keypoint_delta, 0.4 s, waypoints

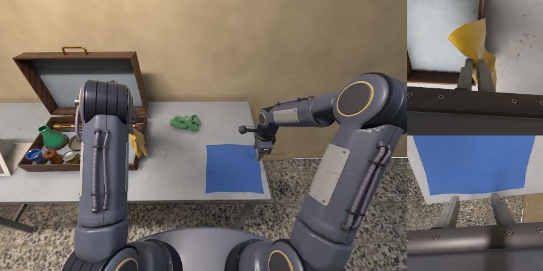R 231 667 432, 0 100 0, 1 0 100, 50. L -332 643 531, 1 100 0, 100 -1 1, 8. Base. Head 0 52. Camera 800, 0 79 62, 100 0 0

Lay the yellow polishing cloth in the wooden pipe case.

R500500500 L422538500512498500522501500 B500500500
